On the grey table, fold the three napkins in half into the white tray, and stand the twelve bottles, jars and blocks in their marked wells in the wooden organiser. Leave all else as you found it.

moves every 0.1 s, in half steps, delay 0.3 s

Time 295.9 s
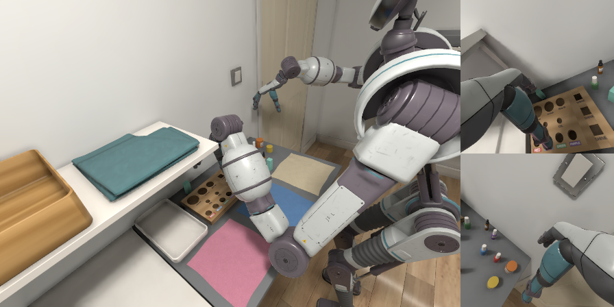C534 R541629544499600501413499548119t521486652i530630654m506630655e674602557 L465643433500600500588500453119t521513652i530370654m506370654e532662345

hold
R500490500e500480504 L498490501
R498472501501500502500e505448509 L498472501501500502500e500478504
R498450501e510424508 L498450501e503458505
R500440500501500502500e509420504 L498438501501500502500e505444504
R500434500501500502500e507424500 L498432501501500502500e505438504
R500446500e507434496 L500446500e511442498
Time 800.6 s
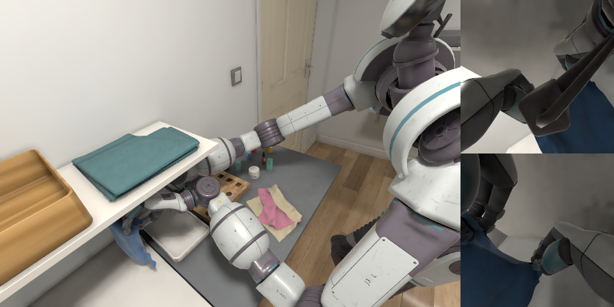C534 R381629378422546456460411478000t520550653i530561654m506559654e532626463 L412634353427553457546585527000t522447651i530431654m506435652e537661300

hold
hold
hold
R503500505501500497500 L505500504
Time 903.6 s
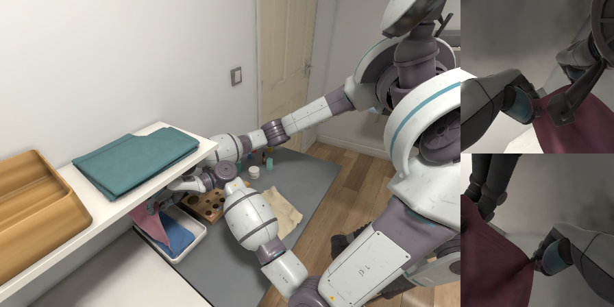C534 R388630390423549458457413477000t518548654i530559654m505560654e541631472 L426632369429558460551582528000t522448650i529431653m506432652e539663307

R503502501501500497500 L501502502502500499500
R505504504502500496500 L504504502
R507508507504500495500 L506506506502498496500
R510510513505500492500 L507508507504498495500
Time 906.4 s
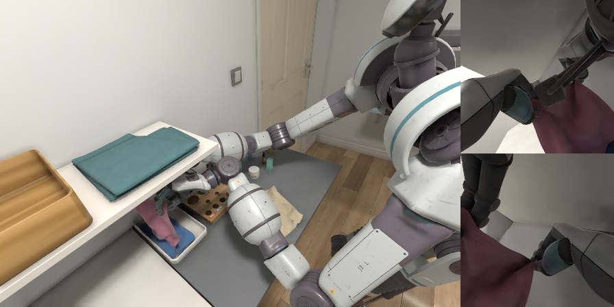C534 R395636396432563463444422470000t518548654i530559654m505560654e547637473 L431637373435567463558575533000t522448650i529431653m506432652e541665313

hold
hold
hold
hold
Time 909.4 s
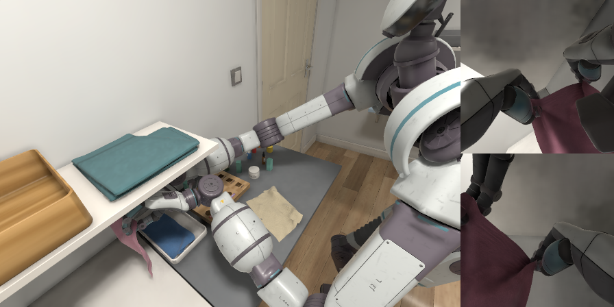C534 R379629379422545457460411478000t518548654i530559654m505560654e531624462 L415630351427555459548583527000t522448650i529431653m506432652e537659295

R500514500503500493500 L501512502502500496500
R501520502504500491500 L501520502503500493500
R502522503504500491500 L501522502503500493500
R502528503505500490500 L503526505505500492500
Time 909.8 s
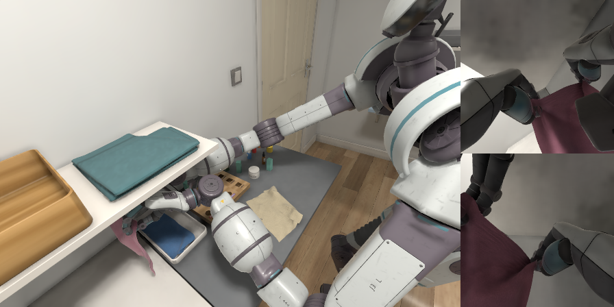C534 R380630379422547458459412477000t518548654i530559654m505560654e531625462 L415631351428555459548583527000t522448650i529431653m506432652e537659295

R503528505507500489500 L503526505505500492500
R503526505506500487500 L504526507505500492500
R504522507506500487500 L504526507505500490500
R507520507507500489500 L506522510505500490500e501504509
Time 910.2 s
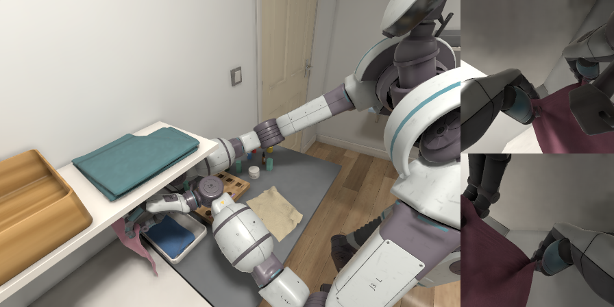C534 R380636379426554459453416474000t518548654i530559654m505560654e532626462 L415636352431560461553580530000t522448650i529431653m506432652e539661297

R509522511505500490500 L509520511504500491500
R511522514505500490500 L510518513505500492500
R512518516505500490500 L511518514506500491500
R514518519505500490500e516520499 L513518518505500490500
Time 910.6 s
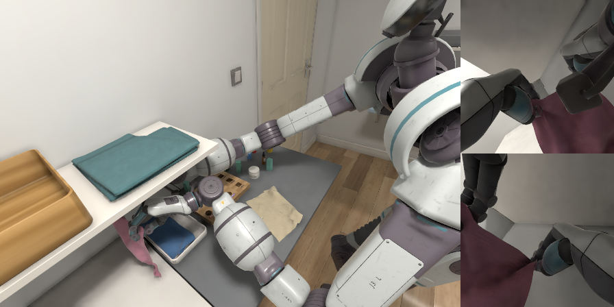C534 R381641381431562462446421470000t518548654i530559654m505560654e534628462 L416642354435566463558575533000t522448650i529431653m506432652e540662299

R515518521507500489500e515518502 L517518520504498491500
R517518520507500489500e515514509 L518516522505498492500
R516516523505500490500 L516518523505500492500
R517518524505500490500 L516516523505500490500
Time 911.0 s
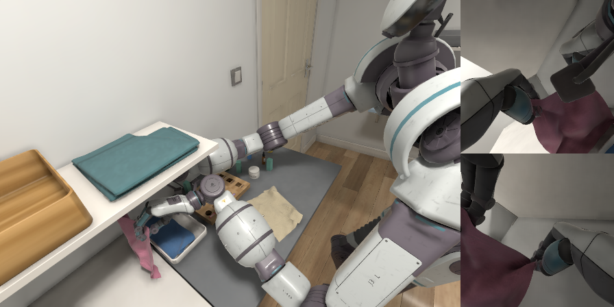C534 R384646385436568465440427467000t518548654i530559654m505560654e537631463 L419646357439572466562570535000t522448650i529431653m506432652e541663302

R517516524505500490500 L518516522505500490500
R518516522505500490500 L518514522505500492500
R519518523505500490500 L519518523504500491500
R518516522505500490500 L519516523504500491500e503504517
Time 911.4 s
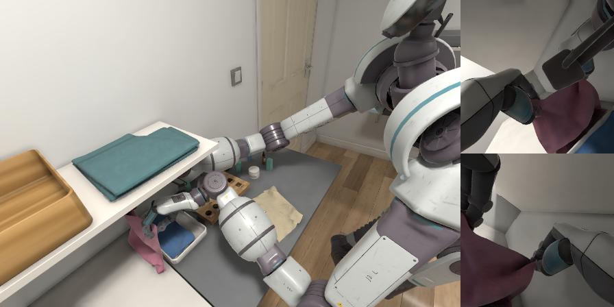C534 R388649390442574468435433464000t518548654i530559654m505561654e539633466 L423650362444577468567564538000t522448650i529431653m506432652e543665307

R516516523507500489500 L518516522505500490500
R515514521505500490500 L517516520506500491500
R515516521505500490500 L517518520505500492500
R517518520505500490500 L517518520505500492500
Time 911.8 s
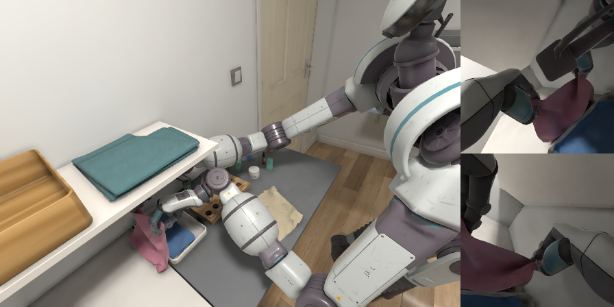C534 R392654395447580471430440462000t518548654i531559654m505561654e541633470 L427653367449581471570559540000t522447650i529431653m506432652e544667311

R517516520505500490500 L515516521505500492500
R517516520505500490500 L515516521504500491500
R515518521505500490500 L515516521504500491500
R515516521504500491500 L515516521505500492500
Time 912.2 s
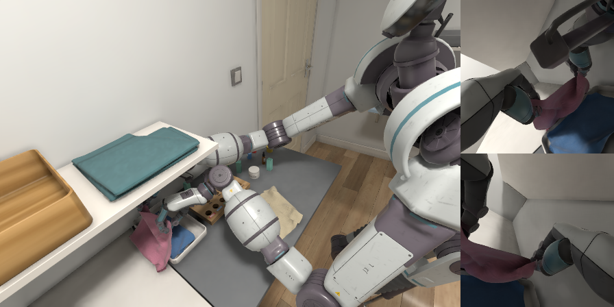C534 R396657399453585474426447460000t518548654i531560654m505561655e543633473 L431657371454585474574553542000t522447650i529431653m506432652e546668315

R517516520505500492500 L517516520505500492500
R517516520506500491500 L517516520504500491500e504502514
R517514520505500490500 L517514520504500491500
R515512521504500491500 L516512523505500492500
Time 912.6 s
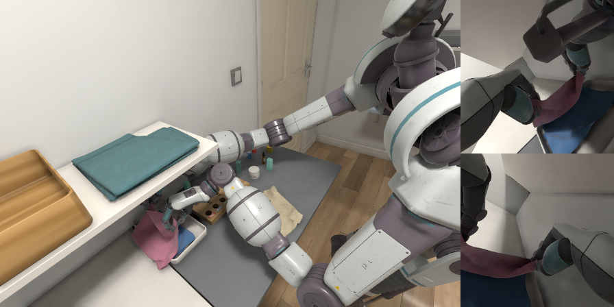C534 R400661404459588477422453458000t518548653i531560654m505561655e545633477 L435661376459588477577547544000t522447650i529431653m506432652e548669319

R518514522505500492500 L516514523505500492500
R519514523505500492500 L518514522505500492500
R518512522503500493500 L518512522503500493500
R518512522503500493500 L518512522503500493500
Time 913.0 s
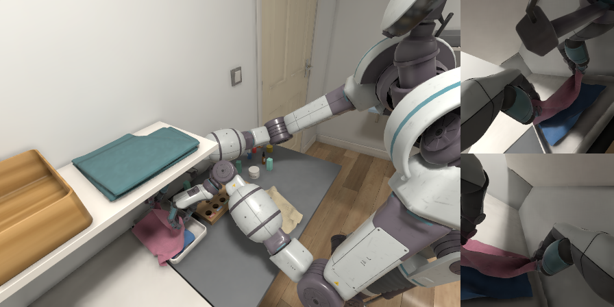C534 R404664408465591481419460457000t518549653i531560654m505561655e546632480 L438664381464591480579541545000t522447650i529431653m506432652e549670323

R518512522503498493500 L518512522503500493500
R518510522503500493500 L517510520503500493500
R514508519503500493500 L515508521504500495500e503502512
R511506514503500493500 L512506516502500496500
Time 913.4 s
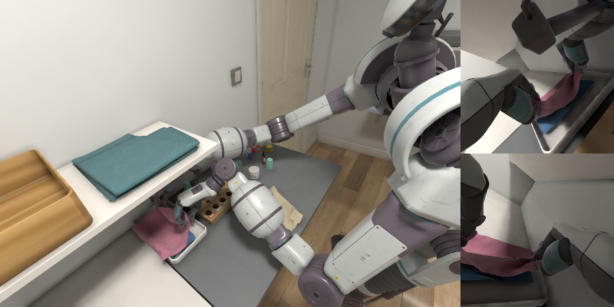C534 R408667413469594483418465455000t518549653i531560654m505561655e548632483 L442667385469593482581536546000t522447650i529431653m506432652e551671327

R508504509 L508506509502500496500
R505502504
L501500502
hold
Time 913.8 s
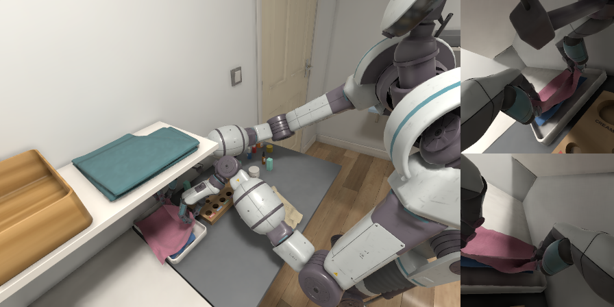C534 R411669417473595485416469455000t518549653i531560654m505561655e550631486 L445669389472595484582532547000t522447650i529431653m506432652e552671329

hold
hold
hold
hold
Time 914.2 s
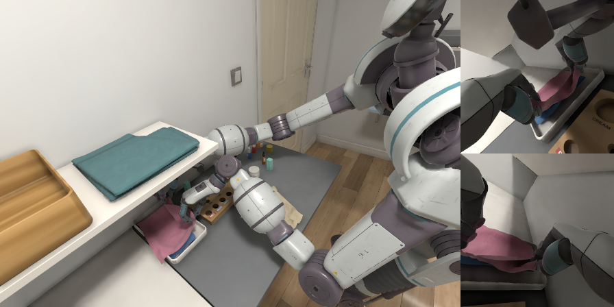C534 R411669417473595485416469455000t518549653i531560654m505561655e550631486 L446669390473595485583531547000t522447650i529431653m506432652e552671330

L499502498
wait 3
L503498501
L505496504498500501500
L506492506499500503500
L507492507499498503500
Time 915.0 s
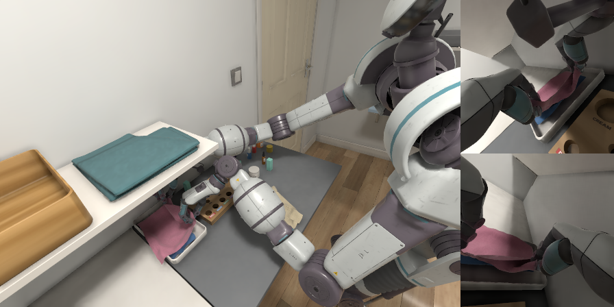C534 R411669417473595485416469455000t518549653i531560654m505561655e550631486 L446669390473595485583531547000t522447650i529431653m506432652e552671329

L508492509498498504500
L508490509
L507490507498500501500
L507490507498500501500
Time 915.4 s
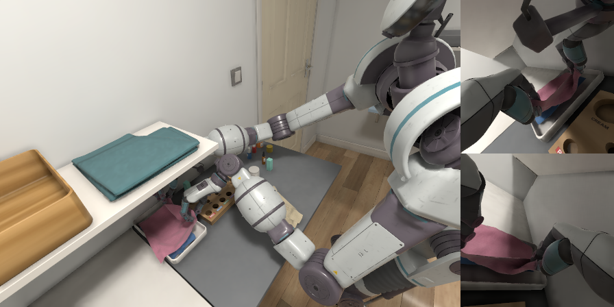C534 R411669417473595485416469455000t518549653i531560654m505561655e550631486 L447667391471594483582534547000t522447650i529431653m506432652e552671330

L507490507498500504500
L506490510
L506490510499500503500
L507490507499500503500
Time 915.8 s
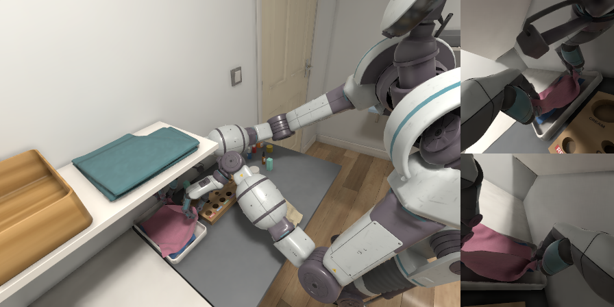C534 R411669417473595485416469455000t518549653i531560654m505561655e550631486 L448665393469593482581536547000t522447650i529431653m506432652e552671332

L506492506
L505496504498500501500
L501498502
hold
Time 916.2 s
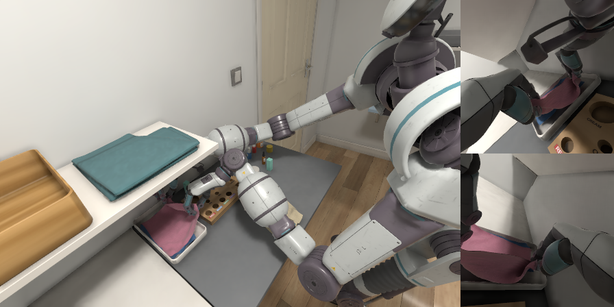C534 R411669417473595485416469455000t518549653i531560654m505561655e550631486 L450663394468593482580537546000t522447650i529431653m506432652e552671333

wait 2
R500498500 L505496504
L507494507
R500496500 L507494507502502499500
L501496502
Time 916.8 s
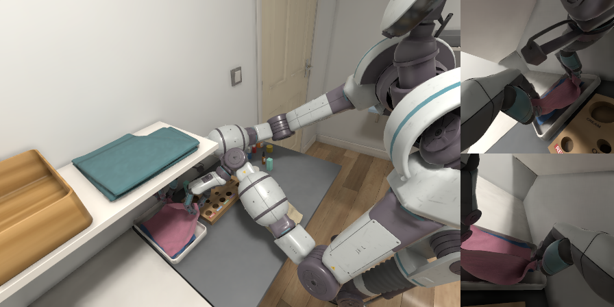C534 R411669417473595485416469455000t518549653i531560654m505561655e550631486 L450663394467593481580538546000t522447650i529431653m506432652e552671333

R496498498 L496500493502500496500
R494498494502500499500 L489504486502500496500e492496491
R493498493 L483506480502500496500
R491498494 L480506475502500496500
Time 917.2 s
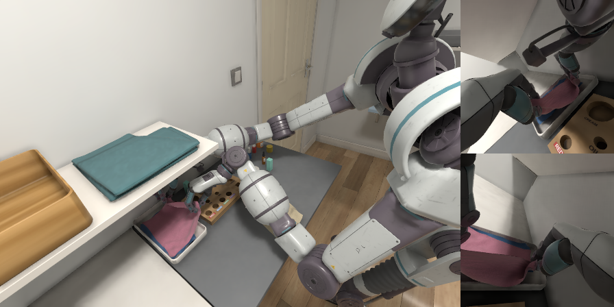C534 R411668417473595485416469455000t518549653i531560654m505561655e550631486 L451662396468593482581537546000t522447650i529431653m506432652e552671334

R492500491 L480508475502500496500
R492498491502500499500 L480508475502500496500
R492500491 L481508477502500496500
R490502492502500499500 L482508478502500496500
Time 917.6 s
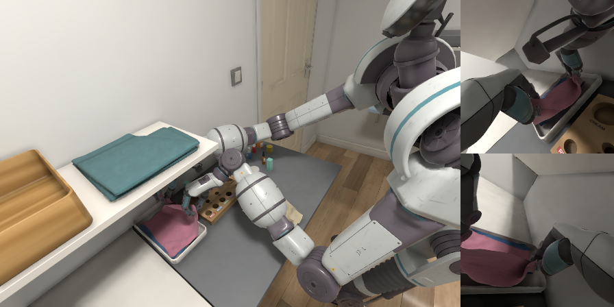C534 R410668416474595486416470454000t518549653i531560654m505561655e548630484 L447663391471594484582533547000t522447650i529431653m506432652e551671331

R490504492501500497500 L485508479502500496500
R489504490502500496500 L486508481502500496500
R488506488 L484510482504500495500
R489506486503500498500 L484512482504500495500e492498486
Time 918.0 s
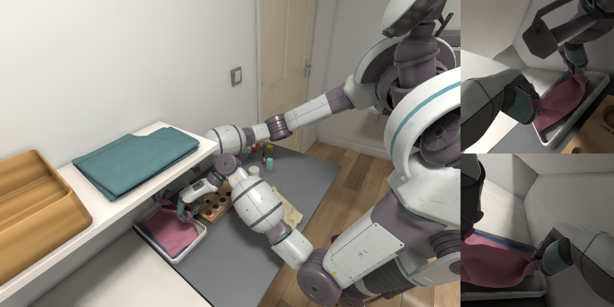C534 R408668414475596486416471454000t518549653i531560654m505561655e545630482 L444665386474595485583530547000t522447650i529431653m506432652e550670329

R488508488502500496500 L484514482502500496500
R487510487 L486514481502500496500
R489512486501500497500 L487514482501500494500
R490512487502500496500 L487514482501500494500
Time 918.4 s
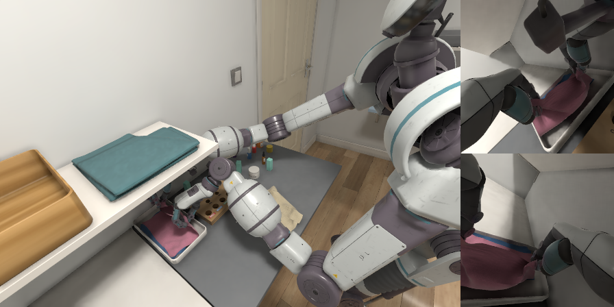C534 R406669411477597488415474454000t518549653i531560654m505561655e542629479 L441667382477597488584526548000t522447650i529431653m506432652e549670326

R487510487 L484514482502500496500
R487510487503500498500 L484514482502500496500
R488512488502500496500 L487514482504500495500
R488510488502500496500 L485512483504500495500
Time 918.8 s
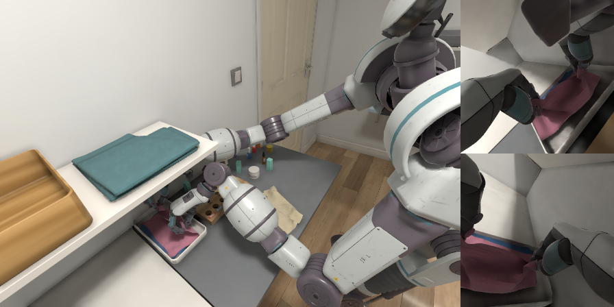C534 R404671409479597489415476453000t518549653i531560654m505561655e540628475 L438670379480597489585523548000t522447650i529431653m506432652e549670325

R490512487502500496500 L485514483502500496500e488494481
R490512487502500496500 L485516483502500496500e482490471
R488512488502500496500 L487516482502500496500e481490469
R489514486502500496500 L487516482504500495500e484492474
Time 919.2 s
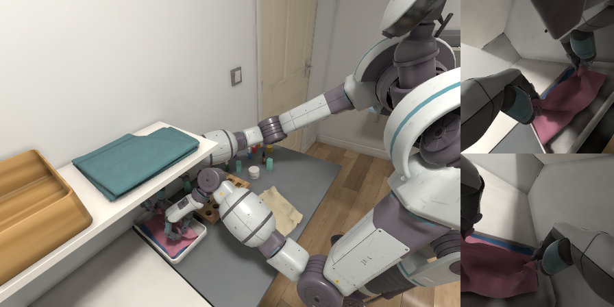C534 R401674406482598490414479453000t518549653i531560654m505561655e536626470 L435673375484598491585518549000t522447650i529431653m506432652e547669323

R489514490 L488514484504500495500e489494483
R490510492503502498500 L489512486502500496500
R493508493 L492510491501500497500
R496506493501500497500 L494508494501500497500
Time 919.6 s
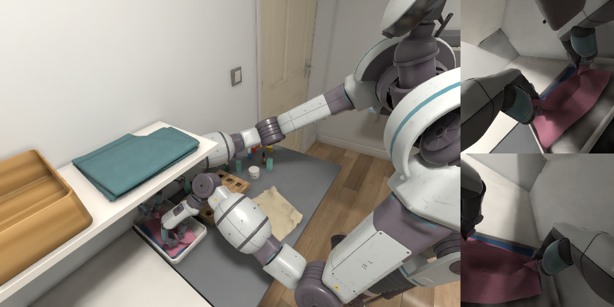C534 R399677403485598492414483452000t518549653i531560654m505561655e533625466 L432677372487599493586515549000t522447650i529431653m506432652e544667317

hold
L499500498
hold
hold
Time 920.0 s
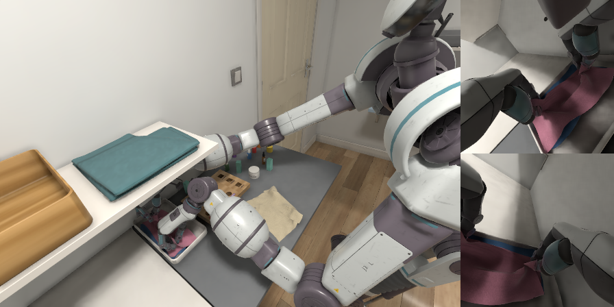C534 R397679402486599493413485453000t518549653i531560654m505561655e531624463 L430679370489599494586512549000t522447650i529431653m506432652e544667317

hold
R499502498 L497502499502500499500
R497502499t504515495i499493497m501496497 Lt501493498
R496504498t504506498i499505501m501502499 L496502498502500496500t501497500i500505499m500499501
R496502498t503503500i499506502m500503500 L495502496501500494500t500505501i500499500m500496501
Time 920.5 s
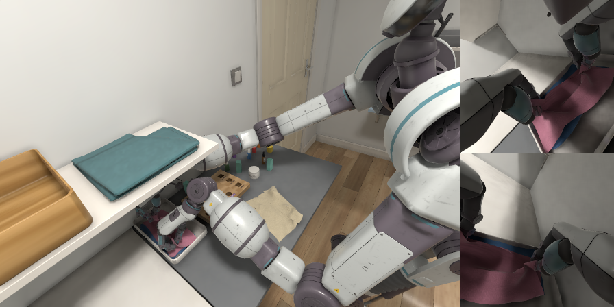C534 R397679402486599493413485453000t518549653i531560654m505561655e531624463 L430679370489599494586512549000t522447650i529431653m506432652e544667317

R496502498t504499500i500512502m500506500 L495502496t500511503i500495501m500493502
R497502499t504495500i500515501m500509500 L496502498501502497500t500512503i500494501
Rt503490499i500516498m500511499
Rt501492500i500511499m500507500 Lt500503500
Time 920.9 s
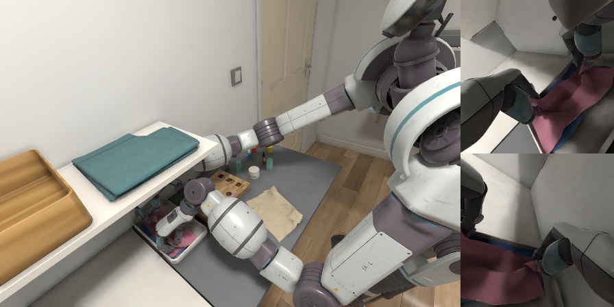C534 R397679402486599493413485452000t519549654i530566656m505566655e531624462 L429679369492600495586509549003t522452652i529429654m506428653e543667317

R500500500498500501500t500496500i500501499
Rt499500500
Ri500496499
hold
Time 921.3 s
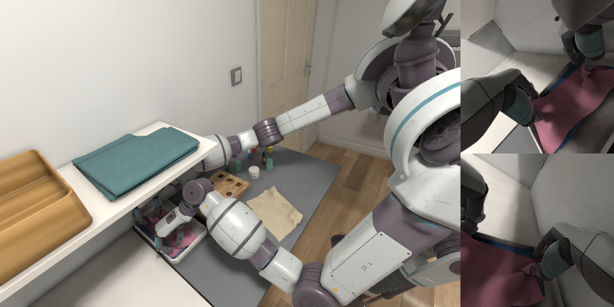C534 R396679401486599492413484453017t522540653i530580655m506576655e531624462 L429680369493600496587508549014t522459653i529424655m506425654e542667317

Rt500499500i500501500m500501500 Lt500501500m500498500
R497500499i500501500 Li500499500
R496500498501500502500t500498500i500501500m500501500 L497498499501498502500
R492500495499500503500t500496500i500503500m500503500 L493498497499498503500t500504500i500496500m500496500
R491500496498500504500t500499500i500501500m500501500 L492498495t500501500i500499500m500499500
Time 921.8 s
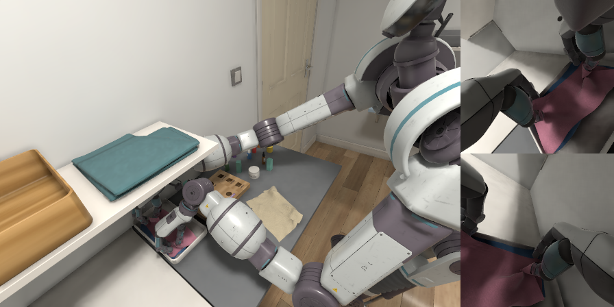C534 R396680402486599492413484453016t521540653i530577655m506577655e531624462 L429680369493600496587508549016t522460653i529424655m506424654e543667317

R490500495498500504500t500496500i500504500m500504500 L493496493499500503500t500504500i500496500m500497500
R492500495499500506500t500499500i500501500m500501500 L493496493498500504500t500501500i500499500m500499500
R492498495497500507500t500497500i500503500m500503500 L493496493498500504500t500504500i500497500m500497500
R492496495497500507500t500499500i500501500m500501500 L494494494498500504500t500501500i500499500m500499500
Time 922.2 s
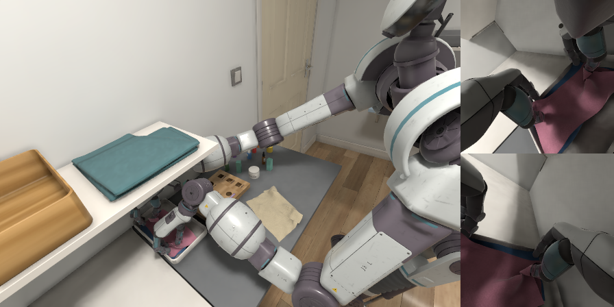C534 R394679401484598491414481453021t521537653i530579654m506579655e530624460 L428679368491599495586510549021t522462653i529421655m506421654e542666317

R492494495497500507500t500498500i500502500m500502500 L494494494497500507500t500503500i500498500m500497500
R494494494497500507500 L494494494497500507500t500501500m500499500
R494494494495500508500t500498500i500502500m500502500 L496492493497500507500t500502500i500498500m500498500
R494492494497500507500 L494490494496500505500
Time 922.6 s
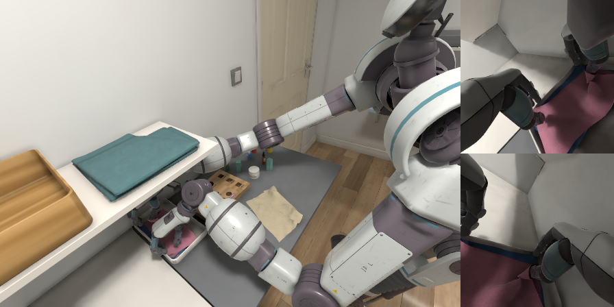C534 R393679399479597489415477453026t521535653i530581654m505581655e531625460 L426678366488599493586514549026t521465653i530419655m506419654e542666316

R495494496496500505500 L496494493498500504500
R495494496498500504500 L497494495
L499498498499500503500
hold
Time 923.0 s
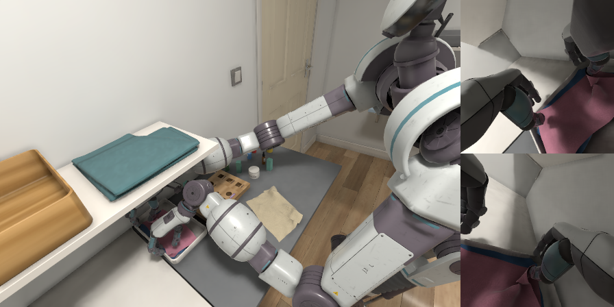C534 R391677398475596487416472454029t521533653i530583655m505583655e531626460 L425676365484598491585518549029t521467653i530417655m506417654e542666314

hold
hold
R502494499499500503500 L502496499498500501500
R503488498496500505500e507502515 L503490501496500505500
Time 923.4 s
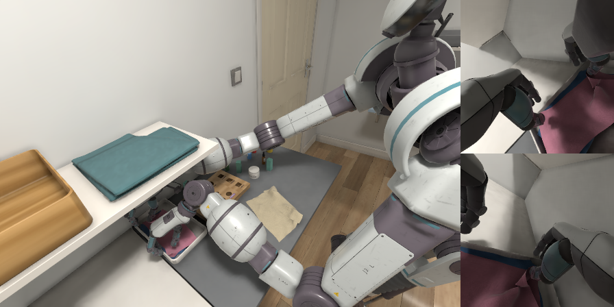C534 R391677398474596486416471454030t521533653i530583655m505583655e532626459 L425676365483598491585520549030t521467653i530417655m506417654e542666314

R505482497494500509500 L505482504495500510500
R504476500495500510500 L508478505493500511500
R506474499493500511500 L508476505493500511500e500498488
R505472497493500511500 L507476503492500514500
R505476497493500511500 L507476503492500514500
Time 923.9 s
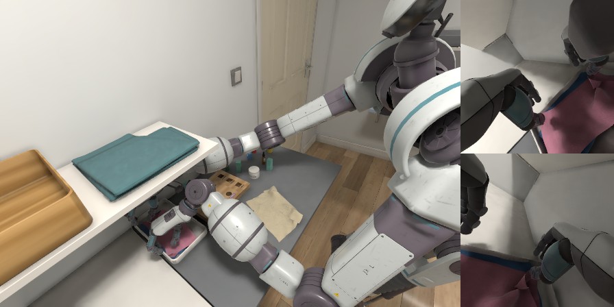C534 R391674397470594484418466455030t521533653i530583655m505583655e534628463 L425673365478597488584525548030t521467653i530417655m506417654e543666313

R505474497493500511500 L507480503491500512500
R506480499494500509500 L504482502494500509500
R503486498497500507500 L502488503497500507500
L501494502498500504500
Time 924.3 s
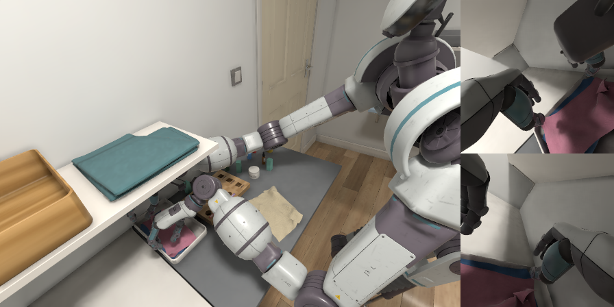C534 R392668397462590479421457457030t521533653i530583655m505583655e537631466 L426668366469593482581536546030t521467653i530417655m506417654e543666311

hold
hold
R500500500
hold
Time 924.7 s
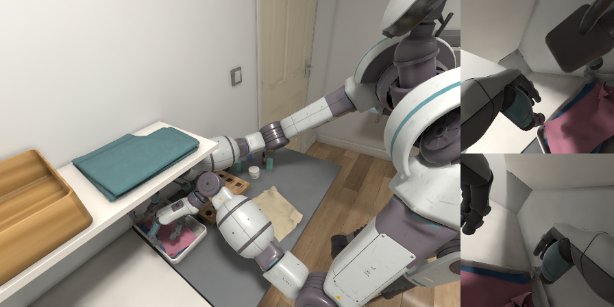C534 R393665396459588478423453458030t521533653i530583655m505583655e538632466 L427665366465591480579541545030t521467653i530417655m506417654e543666310

hold
R502500503501500497500 L502506503502500496500
R503502508501500494500m500499500 L505512509503500493500i500501500m500501500
R505504511505500492500t501500500i500499500 L510516513505500492500
R506508513505498490500t501501500 L511518514505500490500t500499500
R507508512505498490500t501503500i500498500m500499500 L511520514507502489500
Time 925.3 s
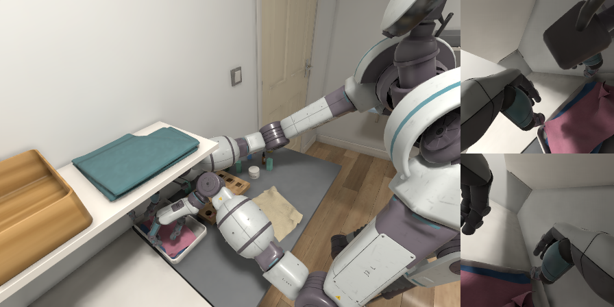C534 R393665397460589478422454457030t521533653i530583655m505583655e538631467 L427666366466592481580539546030t521467653i530417655m506417654e543666312

R507510515505498490500t500501500i500499500 L509520515509502488500i500501500m500501500
R507514512506498487500t500501500i500499500m500498500 L511522514508500486500t500497500i500503500
R506512510506498487500t500506499i500496499m500497499 L508518514508500486500t500499500i500501500
R505514509507498489500t500499500i500499500m500499500 L506518510508502486500t500498500i500502500m500501500e496500509
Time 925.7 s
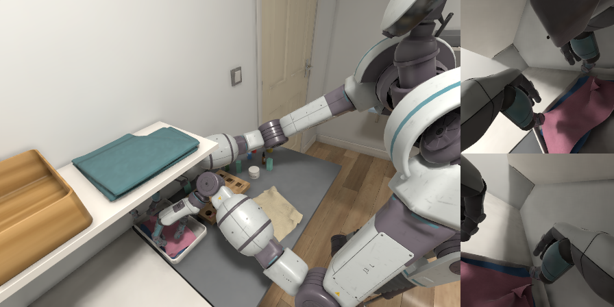C534 R395667399466592481419461455027t522535653i530582655m505582655e537629468 L429670369473595485583531546028t521466653i530418655m506418654e545667315

R505516509507498489500t500503499i500497499m500498499 L504520507508502486500t500500501i501500500e497500507
R504516507507498489500t500498501i500501501m500500501 L502518503506500487500t500500501e496500509
R504516507507498489500t500502500i500499500m500499500 L502516503507500489500t499500500e496498509
R504520507508500486500t500508498i500495499m500497499 L501516502505500490500t500500499
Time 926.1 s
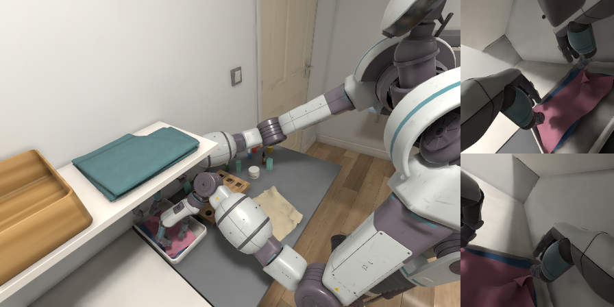C534 R396671402475596485417470452022t522537653i530579654m505580654e535626468 L432675372483598491586519547024t522464653i530420655m506419654e544667317

R503520505508500486500t500499500i500501500m500501500 L500514500505500492500i499500500
R503522501507500489500i500502501 L497512499504500495500
R503522501506500491500 L499512498502500496500
R501516502505500492500t500498501i500501500 L499510498
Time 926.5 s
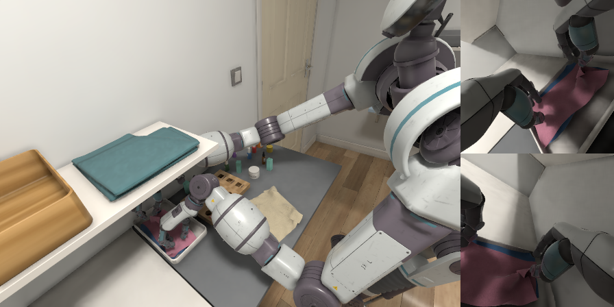C534 R397674403484598490415481451015t522541652i530576654m506578654e532623466 L432678373491599495587510548024t521464653i530420655m506419654e544667319

R499510503503500493500 L500506500501500497500
R500506500
hold
hold
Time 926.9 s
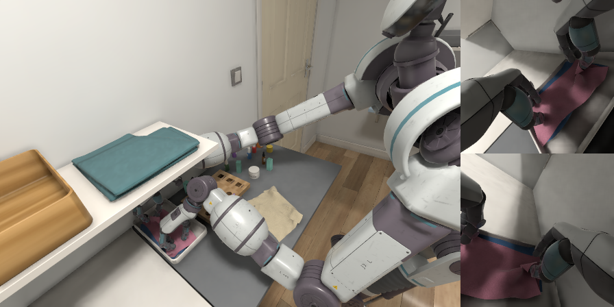C534 R398679404490599494414488450023t521536653i530580655m505580655e530622463 L432681373494600497587507548025t521465653i529420655m506419654e544667319

hold
hold
hold
L500502500
hold
